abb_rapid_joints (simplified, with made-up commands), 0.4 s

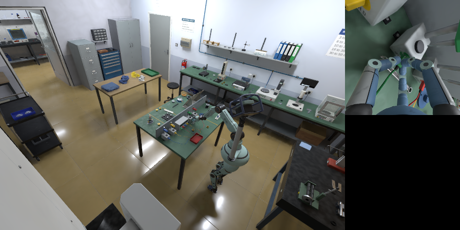R joints 15 48 96 -28 -19 81, 688 -151 58, 74 -5 -67, 27 -89 38, 5, tips 0 -13 145, 4 3 141, -12 7 145. Torso joints 308. Base. Camera -222 1513 1551, 50 -62 -61, -76 -65 5
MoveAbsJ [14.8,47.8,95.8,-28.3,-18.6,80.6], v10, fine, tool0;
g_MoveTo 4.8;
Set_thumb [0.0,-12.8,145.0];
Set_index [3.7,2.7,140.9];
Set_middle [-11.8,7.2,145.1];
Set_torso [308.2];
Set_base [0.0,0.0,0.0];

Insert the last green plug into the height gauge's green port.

MoveAbsJ [14.6,49.1,93.6,-29.0,-17.9,81.6], v30, fine, tool0;
g_MoveTo 0.0;
Set_thumb [-1.0,3.2,135.9];
Set_index [-1.6,-0.5,137.9];
Set_middle [6.2,-8.7,131.1];
Set_base [-0.1,0.1,0.0];
